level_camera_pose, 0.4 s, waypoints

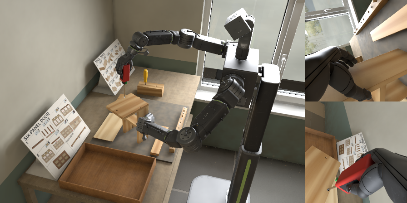R -138 865 1468, -5 100 1, -83 -3 -56, 35, tips 11 16 104, 19 64 105, 3 65 105, -11 65 102, -24 65 92. L -34 1133 1370, -49 57 66, -83 -6 -56, 65, tips 13 0 105, 17 -78 105, 3 -78 105, -11 -79 102, -23 -79 90. Base. Camera 2134, 1 58 81, 100 -2 0
R465716617495600501417497444035t500500500i500500500m500500500r500500500l500500500 L492783592451557566417494444065t500500500i500500500m500500500r500500500l500500500 B500500500

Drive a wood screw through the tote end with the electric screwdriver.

R465720617497600501417498445020t508547474i499477493m500482495r501492499 L491784593451557566417494444065l500501500
